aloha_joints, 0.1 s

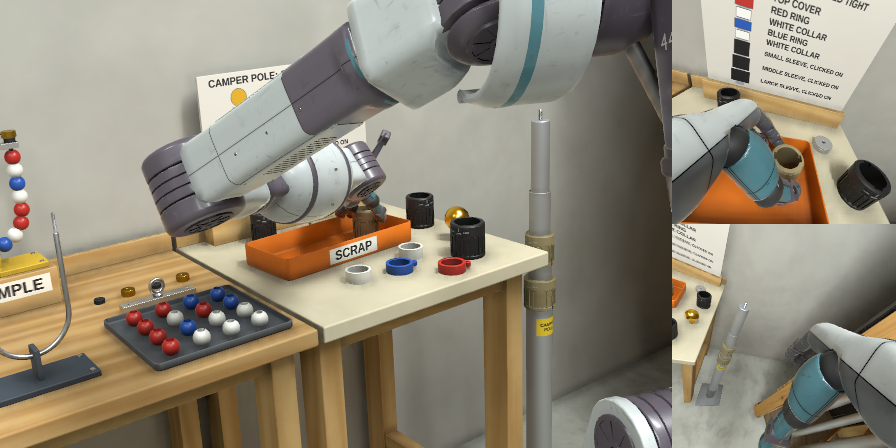R joints 7 106 9 134 70 -56 58, 540 -364 1166, 0 0 -100, 100 0 0, 119, tips 21 -14 152, 30 130 154, 6 130 155. L joints 64 45 -69 95 10 -49 128, 839 192 881, 48 -52 -71, -73 -68 0, 36, tips 23 -20 153, 22 -96 155, 9 -55 80. Torso joints 526. Camera -815 522 1367, 95 -15 -29, -18 -98 -7
[1.108, 0.792, -1.198, 1.650, 0.168, -0.858, 2.231, 0.30, 0.023, -0.020, 0.153, 0.022, -0.096, 0.155, 0.009, -0.055, 0.080, 0.118, 1.845, 0.164, 2.338, 1.220, -0.971, 1.012, 1.00, 0.021, -0.014, 0.152, 0.030, 0.130, 0.154, 0.006, 0.130, 0.155, 0.526]

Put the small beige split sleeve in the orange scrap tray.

[1.114, 0.815, -1.187, 1.687, 0.190, -0.877, 2.219, 0.40, 0.022, -0.014, 0.153, 0.022, -0.103, 0.155, 0.009, -0.055, 0.087, 0.121, 1.844, 0.163, 2.340, 1.220, -0.973, 1.012, 1.00, 0.021, -0.014, 0.152, 0.030, 0.130, 0.154, 0.006, 0.130, 0.155, 0.526]
